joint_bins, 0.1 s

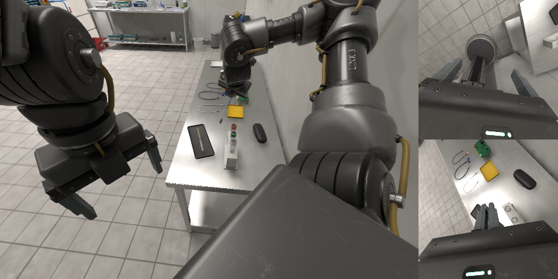R joints 141 59 -144 121 -82 -24 -142, 490 -565 1170, 41 -53 -74, -91 -34 -25, 4. L joints 140 -5 -93 112 -59 42 -142, 312 -55 1266, 0 0 -100, 0 -100 0, 110. Torso joints 828. Camera 109 -57 1526, 51 -49 -71, -70 -72 0

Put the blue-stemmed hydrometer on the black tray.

124 127 130 127 130 128 143 10 128 128 128 128 128 128 128 255 128
